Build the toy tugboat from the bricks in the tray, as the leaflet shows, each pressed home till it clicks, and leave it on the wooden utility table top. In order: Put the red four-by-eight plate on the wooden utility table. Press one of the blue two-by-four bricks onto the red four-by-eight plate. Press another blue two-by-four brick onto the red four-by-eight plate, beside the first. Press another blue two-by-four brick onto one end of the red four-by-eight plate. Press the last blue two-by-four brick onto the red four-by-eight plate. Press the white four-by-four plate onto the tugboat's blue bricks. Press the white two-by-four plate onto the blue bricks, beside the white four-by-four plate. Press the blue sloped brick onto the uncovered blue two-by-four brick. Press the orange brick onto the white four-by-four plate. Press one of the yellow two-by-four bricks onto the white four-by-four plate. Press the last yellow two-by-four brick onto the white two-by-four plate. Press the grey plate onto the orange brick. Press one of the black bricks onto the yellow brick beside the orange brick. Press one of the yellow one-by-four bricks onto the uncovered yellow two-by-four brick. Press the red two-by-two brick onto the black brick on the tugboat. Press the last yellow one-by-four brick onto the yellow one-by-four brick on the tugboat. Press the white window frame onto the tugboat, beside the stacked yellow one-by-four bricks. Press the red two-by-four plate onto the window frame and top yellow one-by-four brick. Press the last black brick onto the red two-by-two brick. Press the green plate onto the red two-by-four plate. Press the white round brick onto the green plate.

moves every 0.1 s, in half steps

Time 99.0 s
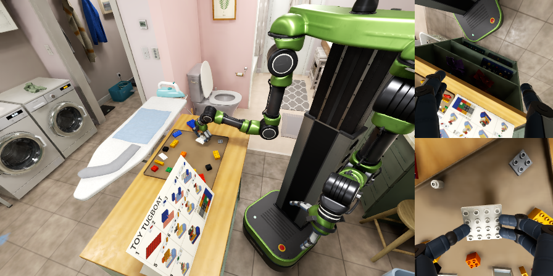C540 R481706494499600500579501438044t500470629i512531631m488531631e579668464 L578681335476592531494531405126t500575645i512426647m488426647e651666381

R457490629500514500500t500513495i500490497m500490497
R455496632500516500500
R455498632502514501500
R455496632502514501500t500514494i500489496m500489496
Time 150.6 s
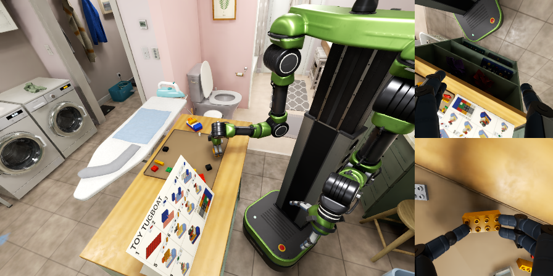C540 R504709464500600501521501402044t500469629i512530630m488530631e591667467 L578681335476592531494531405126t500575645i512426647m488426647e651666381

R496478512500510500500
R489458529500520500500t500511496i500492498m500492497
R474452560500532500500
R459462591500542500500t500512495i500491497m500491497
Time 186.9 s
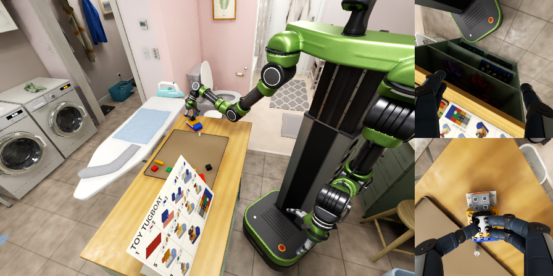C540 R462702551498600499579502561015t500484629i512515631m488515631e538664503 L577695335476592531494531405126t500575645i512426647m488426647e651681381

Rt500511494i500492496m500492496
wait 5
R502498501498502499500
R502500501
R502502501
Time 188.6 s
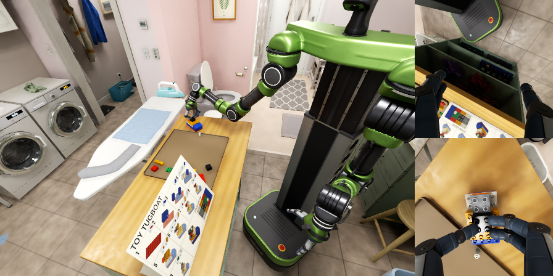C540 R462704551498600498580503560015t500484629i512515630m488515630e538663503 L578695335476592531494531405126t500575645i512426647m488426647e651681381

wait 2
R503510500t500506497i500496498m500496498
R503502500t500500501i500499500m500499500
R503498500t500498500i500501500m500501500
R503494500t500497500i500503500m500503500
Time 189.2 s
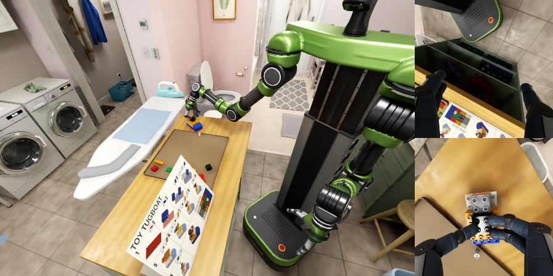C540 R462704551498600498580503560015t500483629i512515630m488515630e538664504 L578696335476592531494531405126t500575645i512426647m488426647e651681381

R503484500t500495500i500505500m500505500
R501472496m500505500
R490472473500498500500i500504500
R475482445499494502500
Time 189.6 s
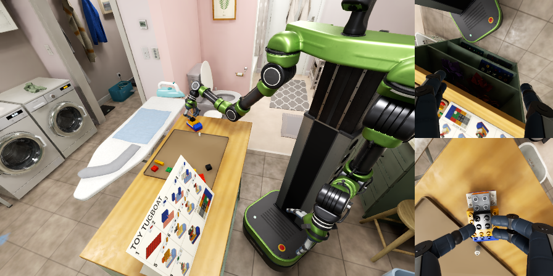C540 R462701551499600498580502560024t500478629i512520630m488520630e538663503 L577695335476592531494531405126t500575645i512426647m488426647e651681381

R459496409499488502500
R446502386499484502500t500499501
R438506370500482500500
R436506366500482500500
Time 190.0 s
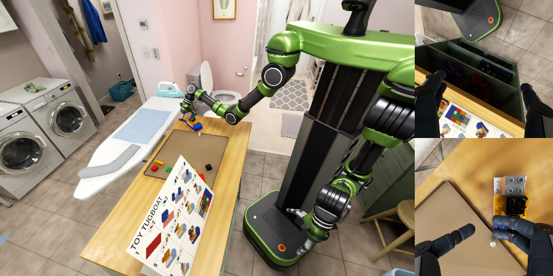C540 R454701534498600498575503566026t500478629i512521630m488521630e535665497 L577695335476592531494531405126t500575645i512426647m488426647e651681381

R435508363499484502500m500501500
R435508363499484502500
R437508362499482502500
R435506363499482502500
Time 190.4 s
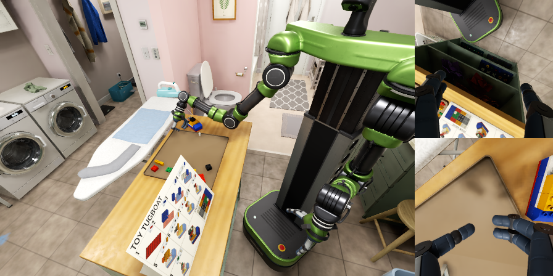C540 R443703512499600497568503573027t500477630i512521630m488522630e531666488 L577695335476592531494531405126t500575645i512426647m488426647e651681381

R435506363499482502500
R435506363499482502500
R435508363499482502500
R437506364499482502500
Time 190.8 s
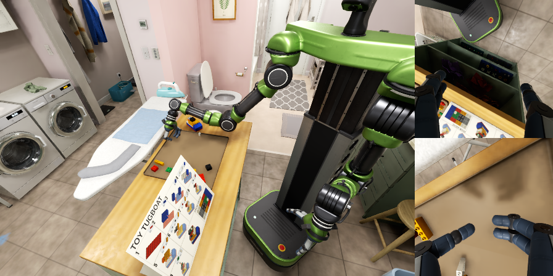C540 R432704490499600497560503580027t500477630i512521630m488522630e525664481 L577695335476592531494531405126t500575645i512426647m488426647e651681381

R437506364498482503500
R436506366498482503500
R438508367498484503500
R442510375499484502500
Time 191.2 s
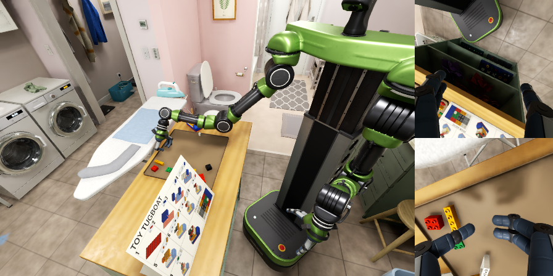C540 R421706468498600496552504585027t500477630i512521630m488522630e517659473 L577695335476592531494531405126t500575645i512426647m488426647e651681381

R453516398499486502500
R467522425499490502500
R481528457499494502500
R494526481
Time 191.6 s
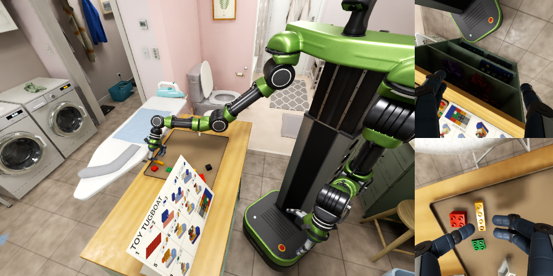C540 R415710454498600496546505588027t500477630i512521630m488522630e510653468 L577695335476592531494531405126t500575645i512426647m488426647e651681382

R499520494
R503514500
hold
hold
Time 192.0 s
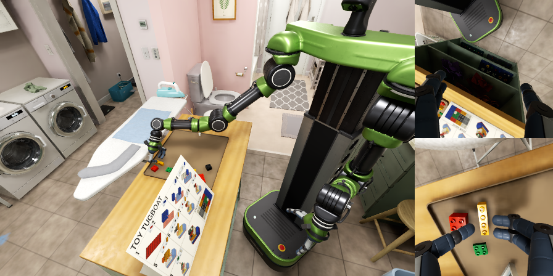C540 R414713453498600495546505589027t500477630i512521630m488522630e510652467 L577695335476592531494531405126t500575645i512426647m488426647e651681382

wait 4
R503496500
hold
hold
R504504501t500505500i500496501m500495501
R504512501
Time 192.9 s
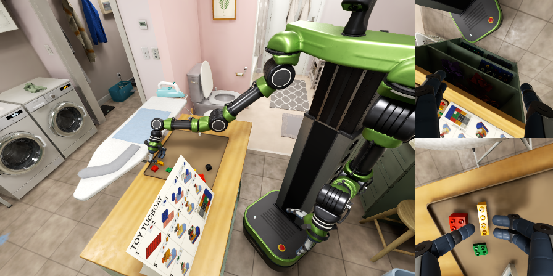C540 R414713454498600495546505589026t500478630i512521630m488521630e510652467 L577695335476592531494531405126t500575645i512426647m488426647e651681382

R504516501t500505500i500495500m500495500
R503512500t500505500i500495500m500494500
R503506500t500505500i500495500m500494500
Rt500505500i500495500m500495500
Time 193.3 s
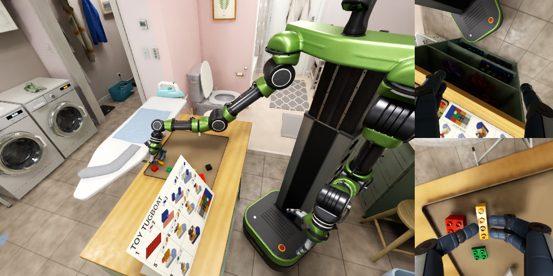C540 R414715454498600495546505589013t500485630i512515631m488514631e510652468 L577695335476592531494531405126t500575645i512426647m488426647e651681382

Rt500505500i500495500m500494500
Rt500505500i500495500m500494500
Rt500505500i500495500m500495500
R503496500t500505500i500495500m500494500
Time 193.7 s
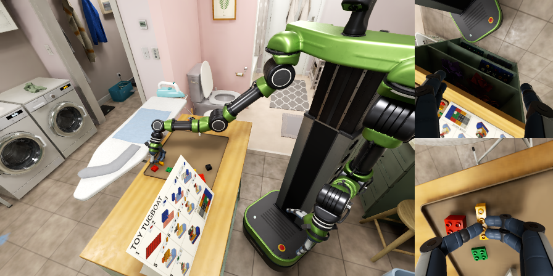C540 R414716454498600495546505589001t500490630i512509631m488508631e510652468 L577695335476592531494531405126t500575645i512426647m488426647e651681382

R503484500t500504500i500495500
R503472500t500504497i500498498m500497497
R503462500t500508494i500496496m500494495
R503460500t500511491i500494495m500492494
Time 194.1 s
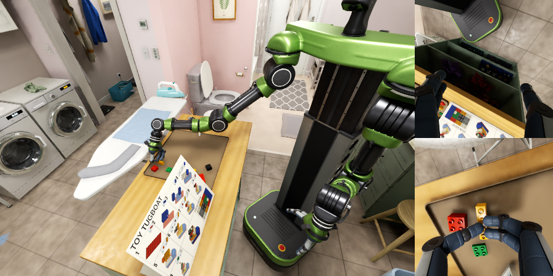C540 R414713454498600495546505589000t500491630i512508631m488508631e510653468 L577695335476592531494531405126t500575645i512426647m488426647e651681382

R503470500t500510492
Rt500511492i500493496m500491495
hold
hold
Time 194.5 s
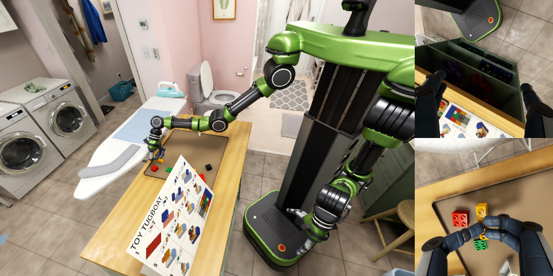C540 R414709454498600495546505589000t500491630i512507630m488508631e510653467 L577695335476592531494531405126t500575645i512426647m488426647e651681382

hold
R505482503500480500500
R509466511499458502500
R518454530499432502500
R530452548500416507500
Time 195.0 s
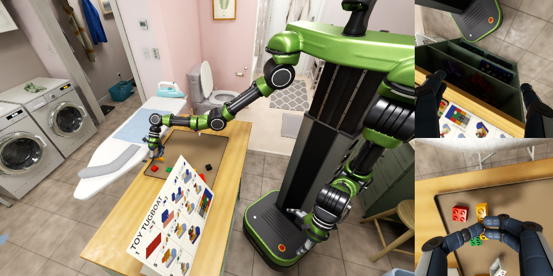C540 R415705455498600495529505595000t500491630i512507630m488508631e508650469 L577695335476592531494531405126t500575645i512426647m488426647e651681382

R537458558502410518500
R542466562504414535500
R543472557511422554500
R542474552516432568500
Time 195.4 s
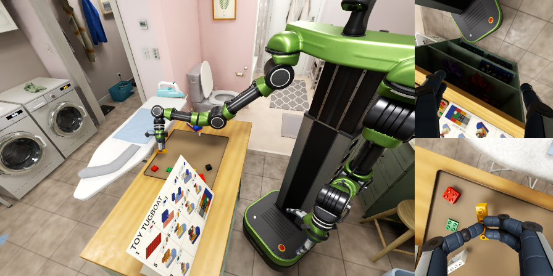C540 R420700465485599494481503598000t500491630i512507630m488508631e511653474 L577695335476592531494531405126t500575645i512426647m488426647e651681382

R540474548525440575500
R539474545533442575500
R540476548542442569500
R541478553552442562500i500494498
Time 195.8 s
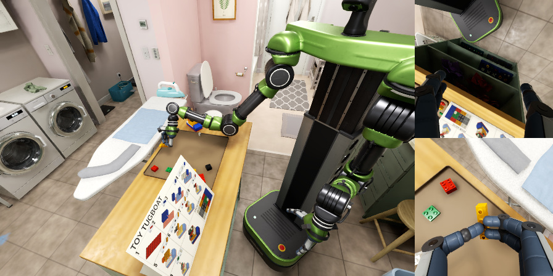C540 R426696473447585497454474585000t500491630i512507630m488508631e528667474 L578695335476592531494531405126t500575645i512426647m488426647e651681381

R541482559564442548500
R544484563572444537500
R544486566579444520500
R543486567583446508500
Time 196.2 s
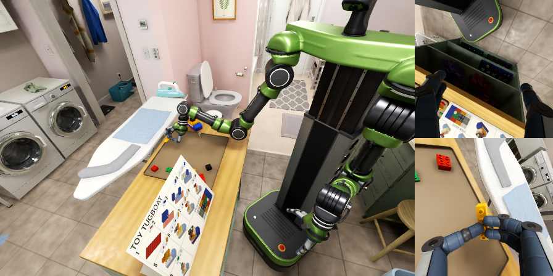C540 R432693483428569505442436550000t500491630i512507631m488508631e540674472 L577695335476592531494531405126t500575645i512426647m488426647e651681381

R543488567587448495500
R542492569588450487500
R543494570588452479500
R542494569587452474500
